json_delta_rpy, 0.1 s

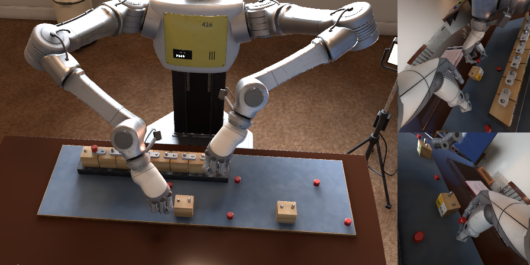R 718 -49 42, 4 3 -100, 76 64 5, 6, tips 17 34 122, 19 64 124, 7 47 73, -11 44 65. L 640 102 136, 0 0 -100, -82 57 0, 15, tips 16 -29 122, 17 -73 123, 7 -47 80, -11 -43 71. Base. Camera 1442 102 1116, -69 -5 -72, -7 100 1

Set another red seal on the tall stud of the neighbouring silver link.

{"right": {"position": {"x": -12.5, "y": -13.8, "z": 8.7}, "grip": 0.02}}
